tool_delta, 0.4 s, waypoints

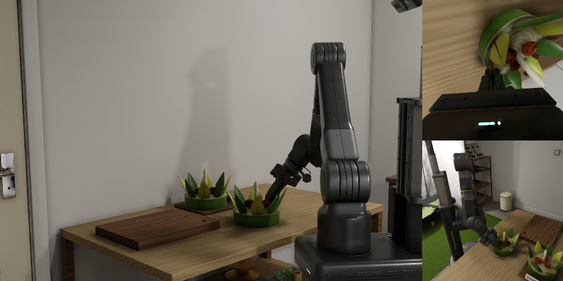R 211 453 1956, -56 82 13, -68 -37 -63, 9. Base. Camera 533, 0 13 99, 100 1 0

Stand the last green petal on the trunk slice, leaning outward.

R504496507500500500499 B500500500
